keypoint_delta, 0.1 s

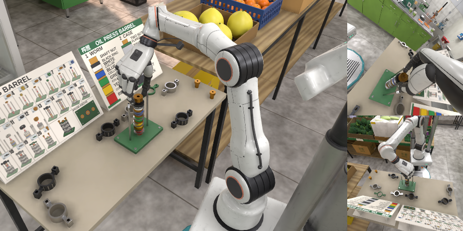R -91 747 924, 0 100 0, -62 0 -78, 23, tips 21 35 177, 22 98 178, 9 62 105, -14 57 94, -30 56 84. Base. Camera 959, 4 67 74, 100 -6 0

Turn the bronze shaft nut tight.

R500500500496500495505500506t500505500i500494500m500500500l500500499 B500500500
